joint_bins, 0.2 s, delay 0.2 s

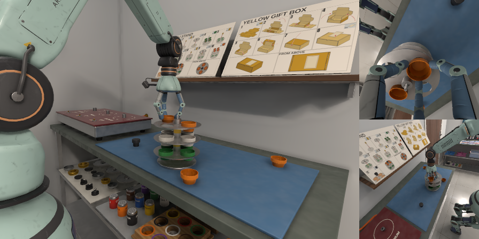R joints -11 13 103 -2 55 7, 437 90 183, -1 1 -100, 100 9 -1, 49, tips 0 -33 146, 28 16 146, -29 16 147. Torso joints 230. Base. Camera -63 -448 291, 72 68 -17, 69 -72 2

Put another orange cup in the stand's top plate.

128 128 128 128 128 128 62 128 127 128 130 129 129 126 129 129 128 128 128 128
